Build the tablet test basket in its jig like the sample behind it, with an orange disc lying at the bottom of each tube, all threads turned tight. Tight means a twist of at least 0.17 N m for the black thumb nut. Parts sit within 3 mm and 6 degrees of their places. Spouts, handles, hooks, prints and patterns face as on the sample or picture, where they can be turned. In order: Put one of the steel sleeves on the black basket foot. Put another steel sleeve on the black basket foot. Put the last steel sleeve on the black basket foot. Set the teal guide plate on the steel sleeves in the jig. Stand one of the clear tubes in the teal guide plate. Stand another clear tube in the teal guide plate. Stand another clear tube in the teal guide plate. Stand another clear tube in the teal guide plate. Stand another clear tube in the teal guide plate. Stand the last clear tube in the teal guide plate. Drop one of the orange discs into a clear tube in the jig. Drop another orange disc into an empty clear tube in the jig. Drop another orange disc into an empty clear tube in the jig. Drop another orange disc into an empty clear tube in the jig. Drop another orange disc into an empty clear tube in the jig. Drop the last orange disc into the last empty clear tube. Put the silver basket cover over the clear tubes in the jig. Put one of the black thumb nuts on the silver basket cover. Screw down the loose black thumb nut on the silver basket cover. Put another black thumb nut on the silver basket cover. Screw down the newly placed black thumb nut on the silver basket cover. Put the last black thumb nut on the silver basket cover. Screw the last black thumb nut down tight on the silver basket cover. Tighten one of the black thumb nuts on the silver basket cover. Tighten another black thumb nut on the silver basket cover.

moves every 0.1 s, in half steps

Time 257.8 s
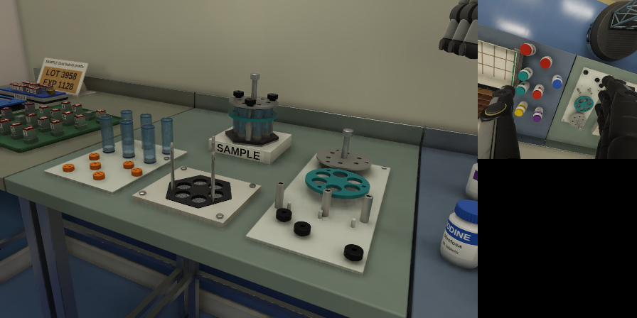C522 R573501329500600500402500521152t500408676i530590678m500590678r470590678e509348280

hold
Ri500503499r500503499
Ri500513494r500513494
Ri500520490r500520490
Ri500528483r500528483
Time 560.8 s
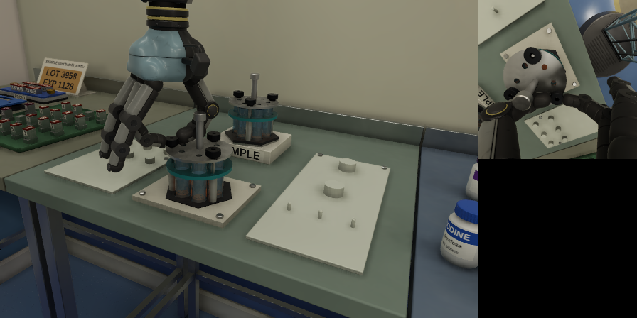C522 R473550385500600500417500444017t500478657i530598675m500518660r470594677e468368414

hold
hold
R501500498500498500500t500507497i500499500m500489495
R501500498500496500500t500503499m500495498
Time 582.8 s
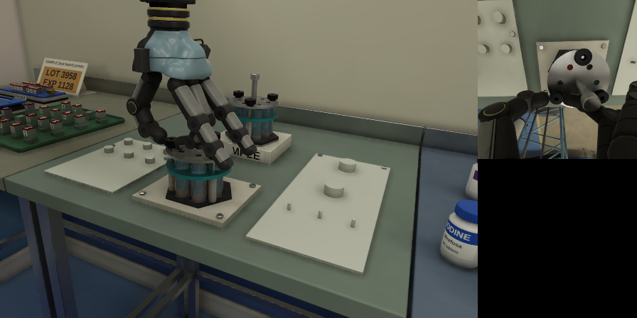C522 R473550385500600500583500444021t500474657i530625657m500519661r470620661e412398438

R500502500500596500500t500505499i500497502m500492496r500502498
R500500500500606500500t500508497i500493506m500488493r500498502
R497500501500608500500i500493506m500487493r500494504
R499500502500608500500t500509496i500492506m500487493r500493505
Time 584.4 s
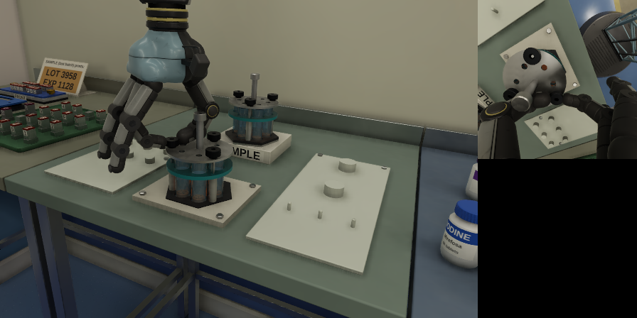C522 R473550385500600500417500444018t500477657i530597675m500518660r470597675e464370417

R500500500500494500500t500499500i500502499m500500499
R500500500499494502500t500499500m500500499
R500500500500478500500t500499500m500500499
R501500498500436500500t500498500i500501500m500501500
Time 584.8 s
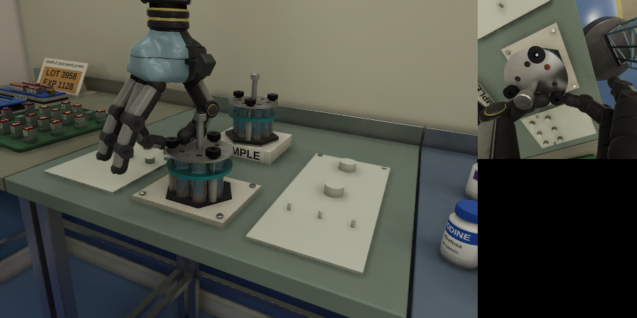C522 R474550385500600500426500433021t500475657i530599674m500520660r470599675e463370417

R498500499500402500500t500496500m500502500
R500500500500390500500t500496500
R501500498500388500500
R501500498500388500500t500501500i500511493m500502500r500512493
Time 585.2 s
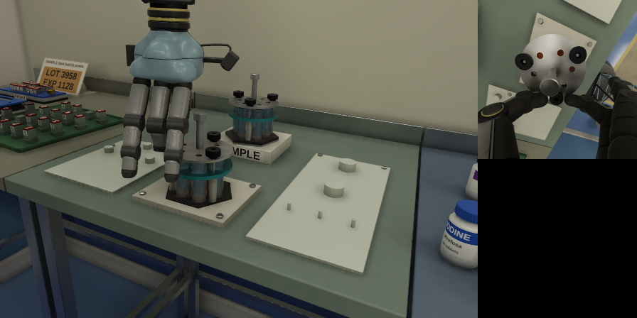C522 R474550385499600500499500400027t500472657i530600674m500522660r470599675e443378429

R500500500501390498500i500516490r500516490
R500500500501392498500i500516490r500516490
R501500498500394500500i500514490r500514490
R503500499500398500500i500510492r500510491
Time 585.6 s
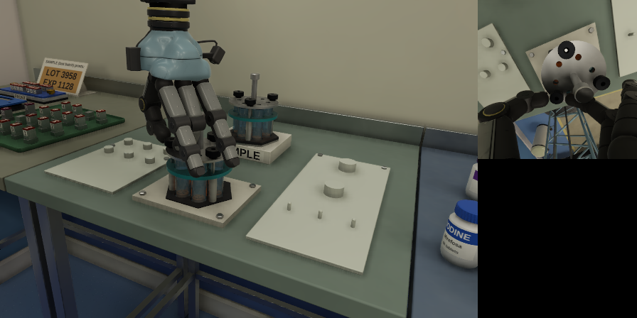C522 R474550385500600500572500430026t500474657i530619662m500523660r470619662e420392437

R503500499500406500500i500507494r500507494
R500500500501442498500r500505496e446544504
R500500500501480498500
Ri500501499
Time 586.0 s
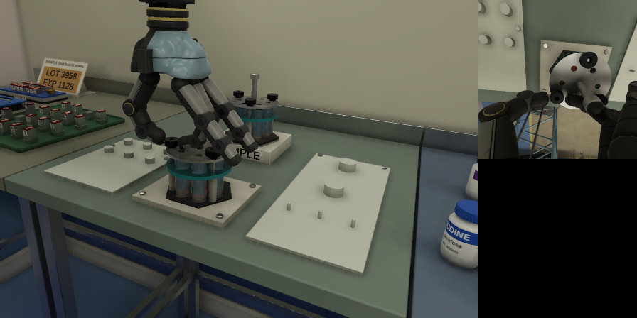C522 R474550385500600500592500460026t500474657i530624658m500523660r470623659e408401438

hold
Rt500502501m500498500
R500500500500502500500t500505501m500494500
R500500500500504500500
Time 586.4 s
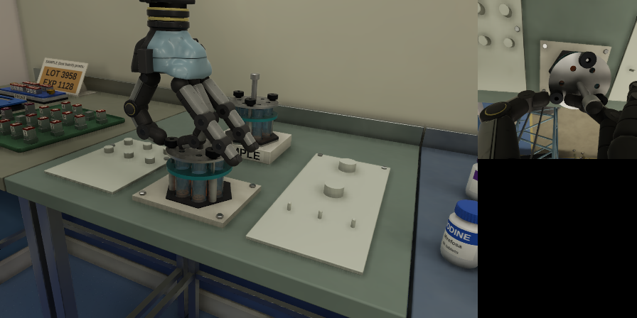C522 R474550385500600500591500459023t500475658i530624657m500522660r470623659e409401438

R500500500500506500500t500499500m500494500
R500500500500512500500t500500499m500497499
R500502500502546501500t500504497i500496504m500493495r500499501e540472497
R498502499502582501500t500508496i500493506m500489493r500495504
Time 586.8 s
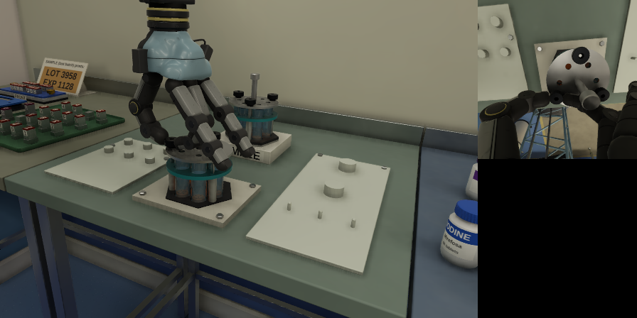C522 R474550385500600500578500438019t500476657i530623659m500518660r470622659e413398438

R500500500500600500500t500509496i500493506m500487493r500491507
R500498500500604500500i500492506r500491507e594434479
R500498500499608502500i500492506r500492506
R500500500499610502500i500492506r500492505
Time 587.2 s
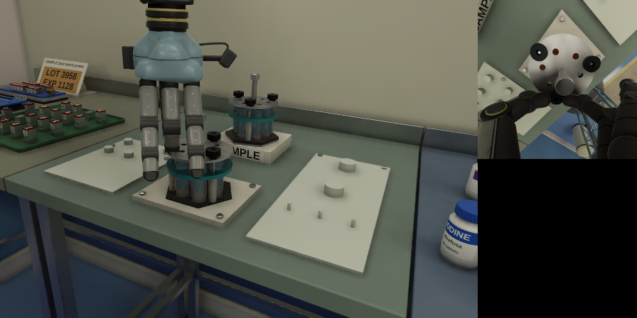C522 R473550385500600500511500401018t500477657i530613666m500518659r470612667e433384433

R500500500500610500500i500492505m500487494r500492505
R500498500500610500500i500492505r500493504
R499498502499612502500i500494504r500492504
R502500501499610502500i500493504r500493504
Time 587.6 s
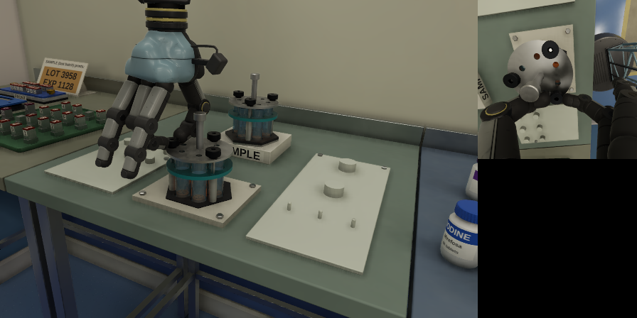C522 R473550385500600500433500425018t500477657i530605672m500518660r470602673e456373422

R502500501499578502500i500495502r500494503
R502498501500534500500i500498501r500494503
R500500500500506500500i500497501r500496501
R500500500i500496502r500497501
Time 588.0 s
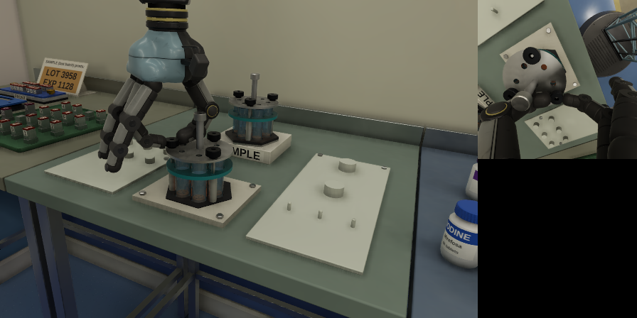C522 R473550385500600500417500445017t500477657i530600674m500518660r470595676e464370417

Rt500507497i500497501m500488494
R501500498500496500500t500503499i500501500m500494498
R500500500500494500500t500499500i500503499m500499500r500501500
R500500500500494500500i500503499m500501500
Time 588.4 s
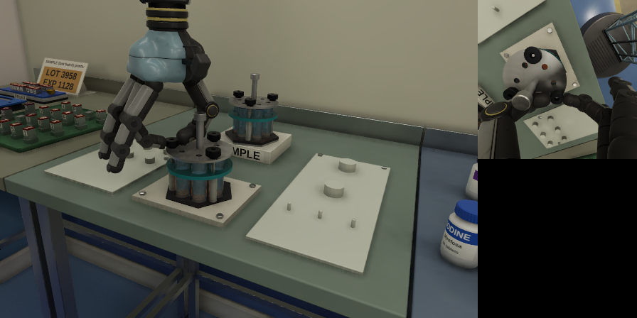C522 R473550385500600500418500443019t500477658i530600675m500519661r470595676e464370417

R501500498500494500500t500499500
R501500498500462500500m500500499
R500500500500420500500t500498499m500501499
R500500500500396500500t500496499m500502499
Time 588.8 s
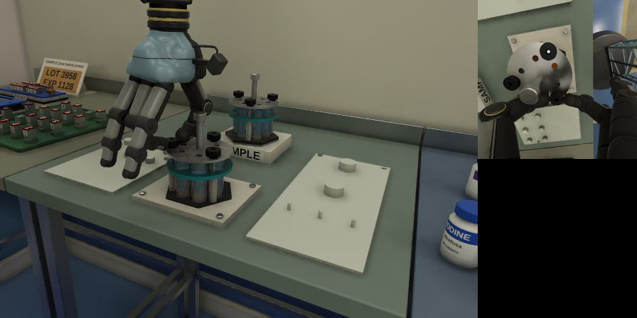C522 R474550385500600500438500421022t500475657i530601674m500521660r470596676e457372422

R500500500500388500500m500502500
R501500498500388500500t500498500
R500500500500390500500t500501501i500511493m500502500r500514492
R500500500501392498500i500514491r500517490
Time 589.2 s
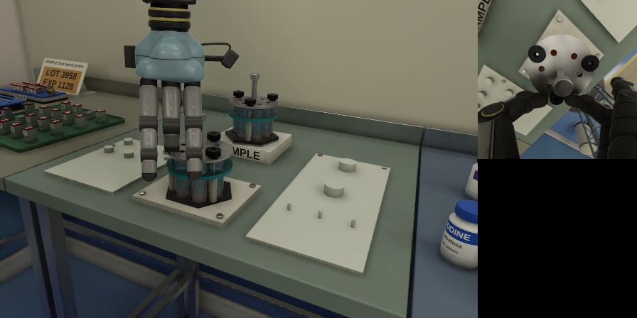C522 R474550385499600500527500404027t500473657i530606671m500523660r470603672e434383433

R500500500501392498500i500514490r500520487
R501500498500396500500i500513490r500515489
R501500498500398500500i500510492r500512491
R501500498500418500500i500508494e426562506
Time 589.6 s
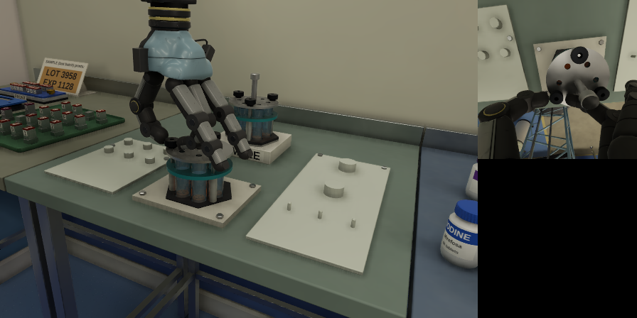C522 R474550385500600500587500450027t500474658i530622660m500524660r470623659e413398437

R500500500501458498500r500504497
hold
hold
Ri500501498
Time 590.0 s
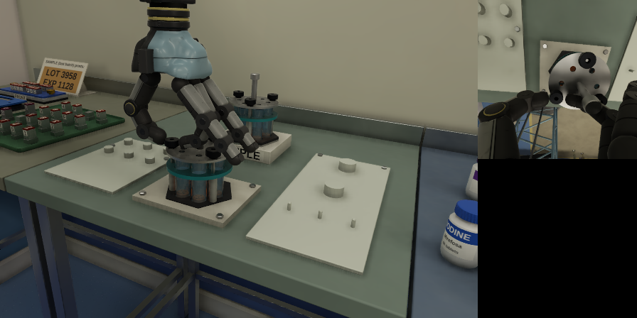C522 R474550385500600500592500460027t500474658i530623659m500524660r470625657e407402438

Rt500503500m500497500
R498500499500504500500t500505500i500502498m500495500
R500500500
R502500501500506500500t500501500m500495500
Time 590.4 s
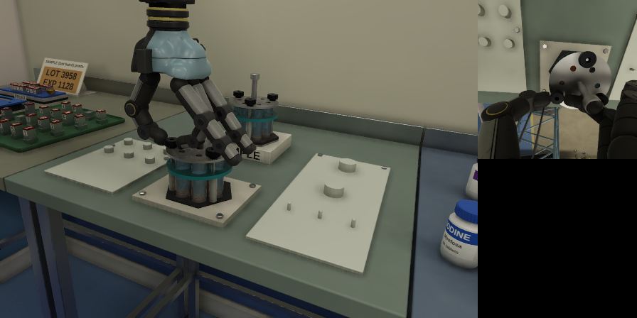C522 R474550385500600500591500458020t500477658i530621660m500520660r470625657e408402438

R500500500500524500500t500500499m500498499
R500500500500562500500t500503497i500500499m500493496r500497503
R500502500500590500500t500507496i500496503m500488493r500493506e583442489
R500500500500602500500i500493506r500491508
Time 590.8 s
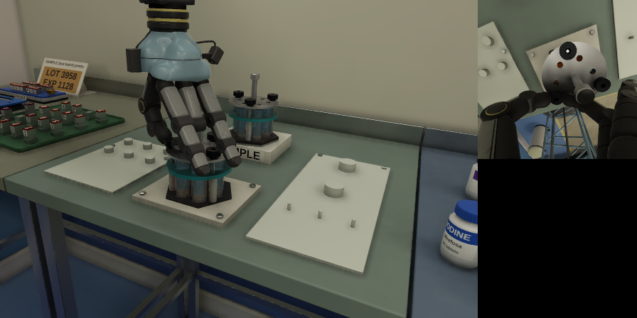C522 R474550385500600500560500420018t500477657i530616665m500518659r470620661e418394437

R500498500500606500500t500508497i500494505m500488494r500492506
R499498502500610500500i500495503m500488495r500492506e602434469
R500500500499610502500i500496503r500493505
R500500500499610502500i500498501
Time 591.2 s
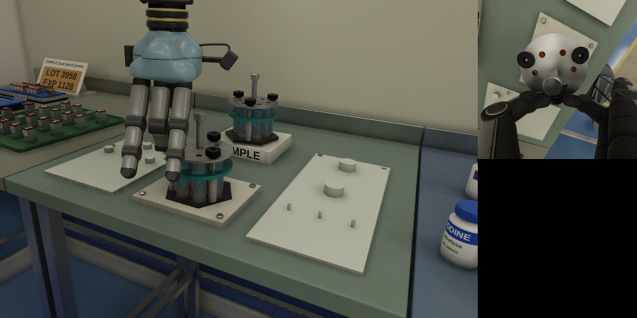C522 R473550385500600500492500400017t500478657i530607671m500518659r470608670e440380430

R500500500500610500500
R500500500500612500500
R500500500500602500500i500497502r500502499
R500500500499560502500i500494503
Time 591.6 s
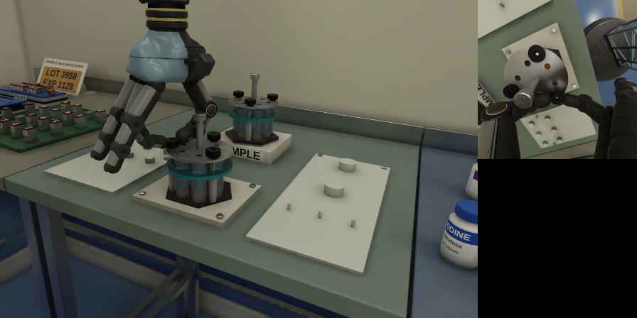C522 R474550385501600500419501442017t500478657i530607671m500519659r470607671e460371419

hold
R500500500
R500500500500500500500i500495502
Ri500495503
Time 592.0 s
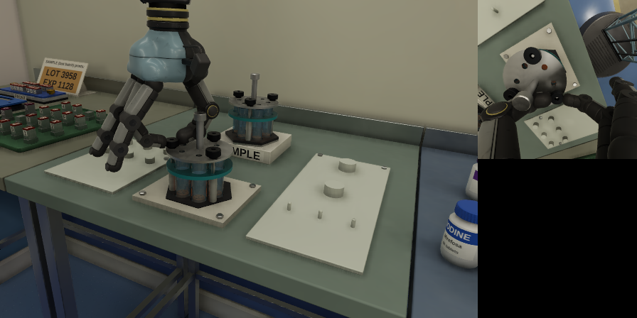C522 R473550385500600500417500444017t500478657i530600674m500519660r470608670e463370417

Ri500494503
R500500500500498500500t500505498i500497501m500491496
R500500500500496500500t500501499i500501499m500497499
R500500500500496500500t500499500i500504498m500500501
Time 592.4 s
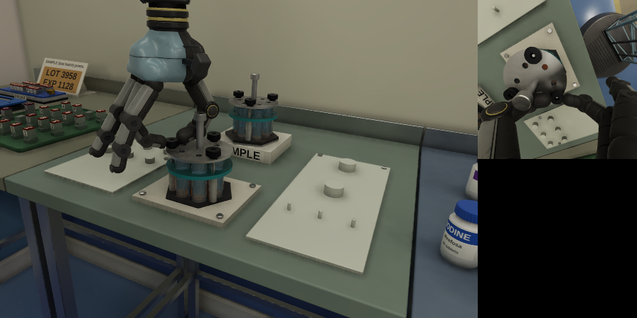C522 R473550385500600500418500443018t500478657i530596676m500519660r470608670e462370418

R500500500500496500500m500501500
R500500500500484500500t500499500
R501500498500446500500t500499500m500501499
R500500500500408500500t500497500m500502499
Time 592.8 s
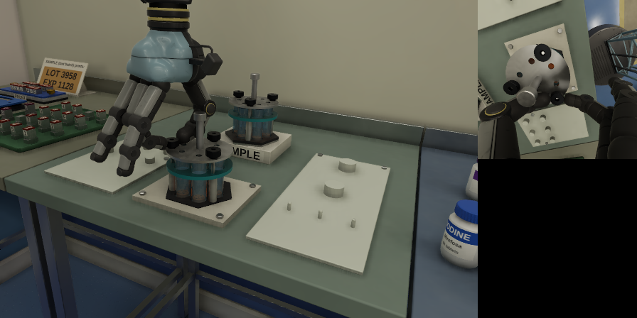C522 R474550385500600500437500422022t500476657i530600674m500521660r470608670e458372421

R498500499500390500500
R498500499500388500500t500497500e392550555
R501500498500390500500t500499500i500506497m500501500r500504497
R503500499500390500500i500515491r500509494
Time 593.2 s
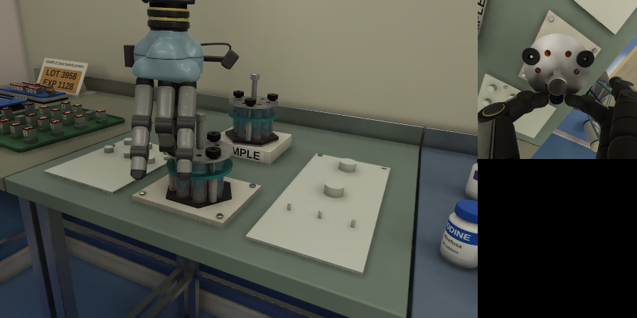C522 R474550385500600500515500401026t500474657i530603673m500523660r470610669e437382432

R500500500500392500500t500501501i500516490r500513490
R500500500501394498500i500515489r500509493
R500500500503396499500i500511491r500505495e402572517
R503500499500402500500i500508493r500505495
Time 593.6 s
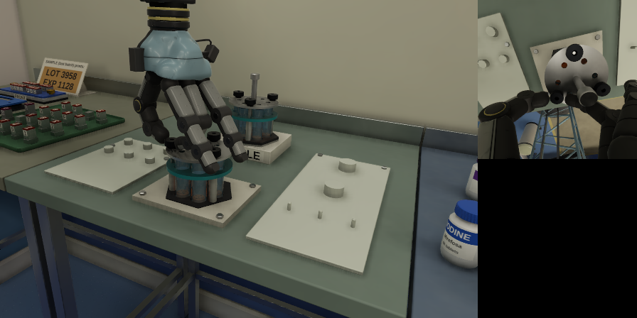C522 R474550385500600500576500435025t500474658i530619661m500523660r470620662e415396437

R502502501500434500500i500505496
R500502500500474500500i500503498e474526500
hold
Rr500506494
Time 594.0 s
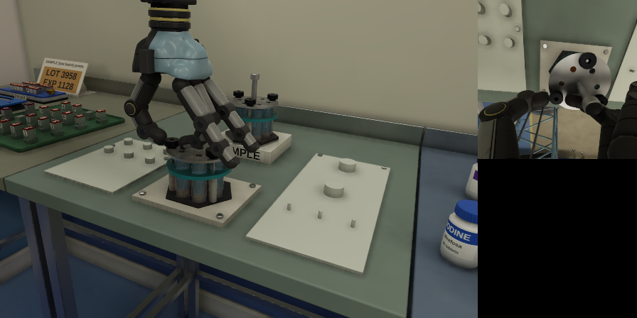C522 R474550385500600500592500460025t500474658i530625657m500523660r470618662e407403438

Rt500501500
Rt500505500m500496501
R500500500500504500500
R500500500500506500500t500499500m500495500
R500500500500508500500t500499500m500499500
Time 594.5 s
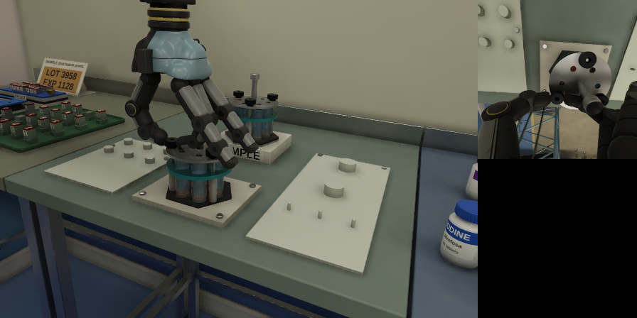C522 R474550385500600500590500457020t500477658i530625657m500520661r470619662e407402438

R500500500500538500500t500502498i500499501m500495497r500505496
R500500500500576500500t500507497i500495504m500491495r500501499
R500500500500598500500t500509496i500491507m500486493r500496503
R500498500500604500500i500492506r500493506e589432483
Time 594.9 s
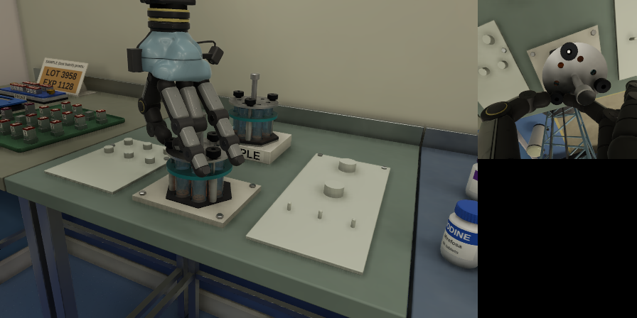C522 R474550385500600500568500427019t500477658i530621660m500519660r470619662e420393437

R500498500500606500500i500492506r500494505
R498498499500608500500i500492505r500496503
R499498502500610500500t500508496i500492505r500496503
R499500502500612500500i500492505
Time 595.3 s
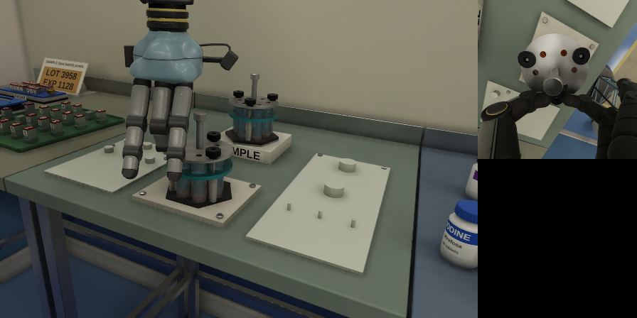C522 R474550385500600500484501401018t500478657i530609668m500519660r470610669e441379430

R499500502500612500500i500492505r500498501
R500498500499610502500i500492505m500487494
R500498500499586502500i500492504
R500498500499542502500i500493503r500497502
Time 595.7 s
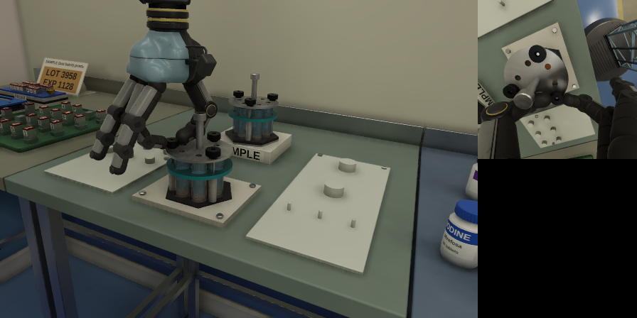C522 R474550385500600500420500441018t500478657i530600674m500519660r470608670e461371419

Ri500495502r500496503
hold
Ri500498501r500500499
Rr500503498
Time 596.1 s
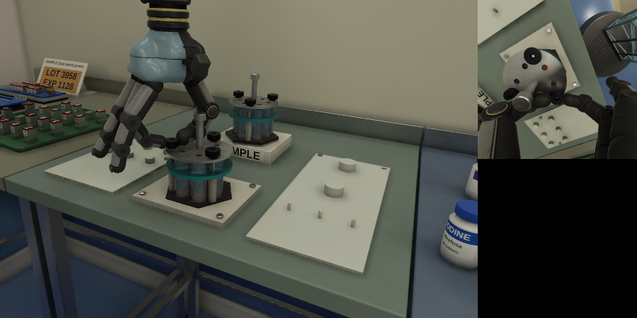C522 R474550385500600500417500444018t500478657i530596676m500519660r470604673e463370417

R500500500500498500500t500504498i500499500m500493497r500502499
R500500500500496500500t500499500i500501500m500499500r500502499
R501498498500494500500m500501500
Rt500499500
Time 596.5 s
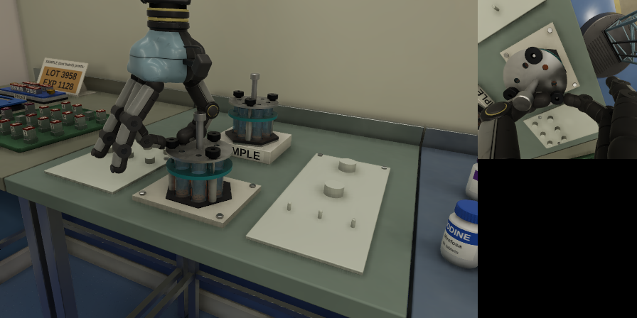C522 R473550385500600500418500443020t500477657i530596676m500520661r470605672e462370418

R500500500500472500500t500499500
R500500500500428500500t500499500m500501500
R498500499500398500500t500497500m500502500
R497500501500390500500t500497500m500503499
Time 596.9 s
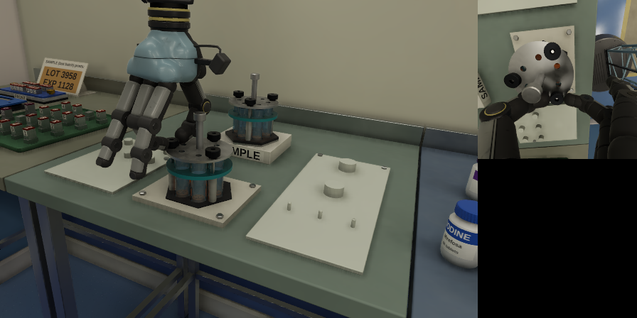C522 R474550385500600500452500412023t500475657i530596676m500521661r470605672e451375425

R500500500500388500500m500502499
R503500499501388498500t500499500i500509495r500506496
R501500498501390498500t500501500i500517490r500507495
R498500499500392500500i500517490r500513490
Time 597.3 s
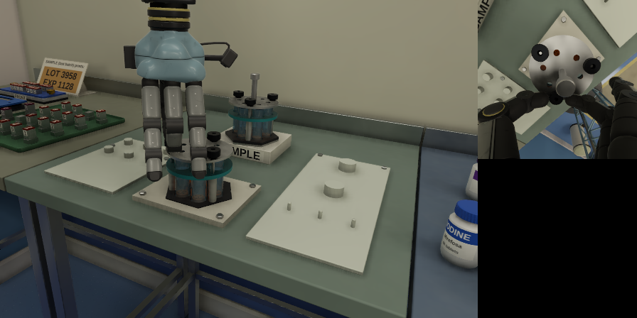C522 R474550385500600500534500406027t500473657i530604672m500523660r470609670e427387435

R500500500500396500500i500516489r500509493
R503502499502398501500i500513490r500509493e408572513
R503500499502412501500r500506495
R500500500501450498500r500506496
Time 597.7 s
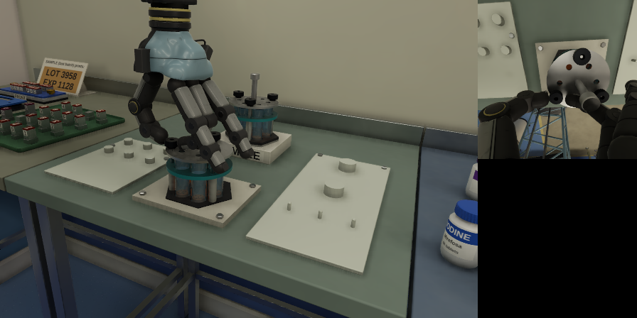C522 R474550385499600500585500448026t500474657i530620660m500523660r470614666e409402438

R501500498501484498500r500505496
Ri500502499r500505496
Rr500508493
R499500502500502500500i500501499m500498500
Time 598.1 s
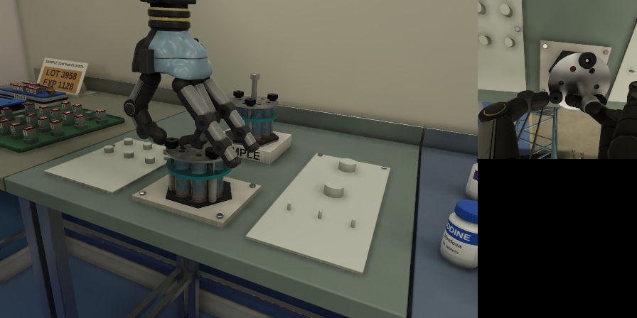C522 R474550385500600500592500460026t500474657i530625657m500523660r470621660e407403438

R500500500500504500500m500495500
R500500500500506500500
R500500500500506500500m500495500
R500500500500516500500m500495500
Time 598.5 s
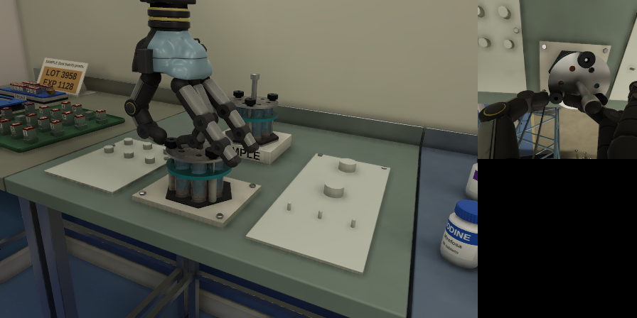C522 R474550385500600500590500457021t500474657i530625657m500519660r470622659e407402438

R498500499500552500500t500502500i500499501m500497499r500502498e542464498
R498500499500586500500t500505498i500494505m500493496r500499501
R499500502500602500500t500508496i500493506m500488493r500495504e590434486
R499500502500606500500i500492506r500492507
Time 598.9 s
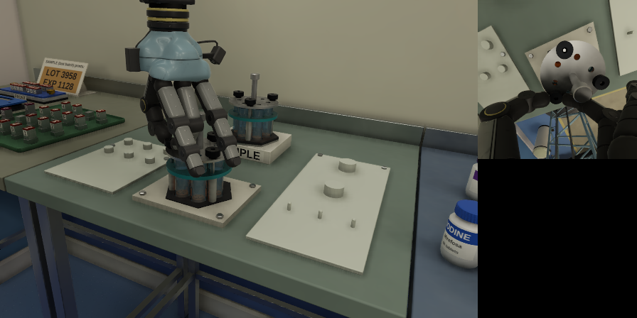C522 R474550385500600500555500416018t500476657i530620661m500517659r470620661e421392436

R499500502500608500500t500508497i500492506m500488494r500491507
R499498502500610500500i500492506r500492506e607438462
R501498503499612502500i500492505r500492505
R501500503499612502500i500492505
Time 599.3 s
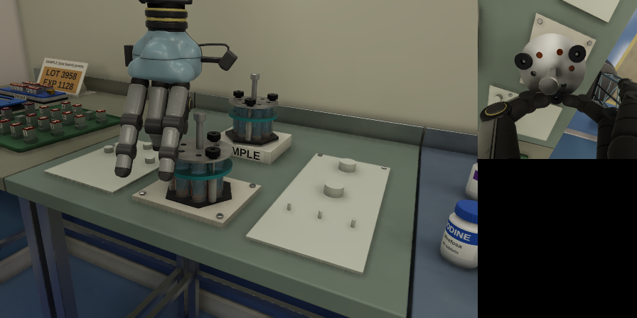C522 R473550385500600500476501403017t500477657i530611667m500517659r470610669e443378429

R502500501500612500500i500492505m500487494r500495503
R502500501500606500500i500492505r500493504
R502500501499570502500i500492505r500493504
R502500501499526502500i500492504
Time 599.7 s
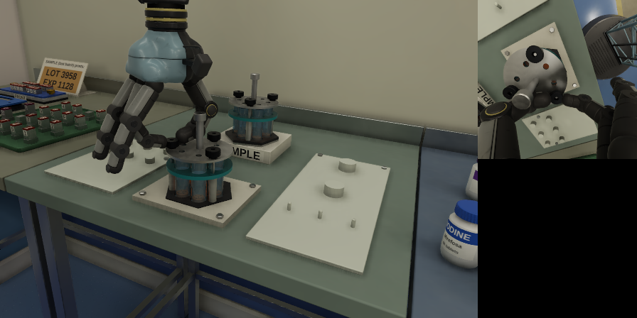C522 R473550385501600501420501440017t500477657i530602673m500518659r470603673e461371419

hold
Rr500497501
R503500499t500505498i500498501m500489495r500498501
R503494499t500502499i500501500m500496498r500501500
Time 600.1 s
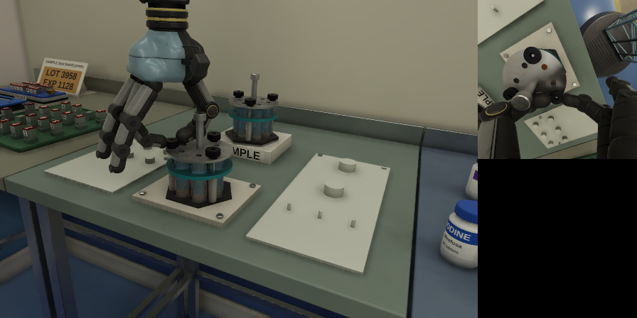C522 R473550385500600500417500444017t500477657i530596676m500518660r470598675e462371418

R503488499500496500500t500499500m500499500r500502499
R502490501500494500500m500500499
R500496500500488500500t500498500m500501500
R500500500500454500500t500498500m500502500
